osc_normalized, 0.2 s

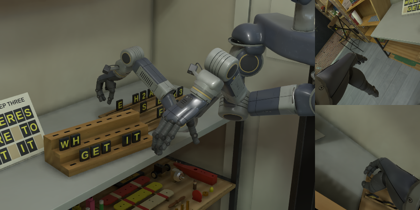R 448 -607 127, 3 -7 -100, 40 -91 7, 21, tips 15 28 125, 23 65 125, 6 65 125, -10 40 66, -21 39 60. L 505 114 261, 0 0 -100, -100 0 0, 96, tips 15 12 123, 21 -106 124, 4 -106 125, -13 -107 122, -28 -104 102. Base. Camera 1078 1220 843, -40 -85 -36, -91 42 2

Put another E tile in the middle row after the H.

[-0.182, -0.227, -0.020, 0.000, -0.003, 0.025, 0.56, 0.000, 0.000, 0.000, 0.000, 0.000, 0.000, 0.000, 0.000, 0.000, 0.000, 0.000, 0.000, 0.000, 0.000, 0.000, 0.000, 0.000, 0.000, 0.000, 0.000, 0.000, -1.00, 0.000, 0.000, 0.000, 0.000, 0.000, 0.000, 0.000, 0.000, 0.000, 0.000, 0.000, 0.000, 0.000, 0.000, 0.000, 0.000, 0.000, 0.000]
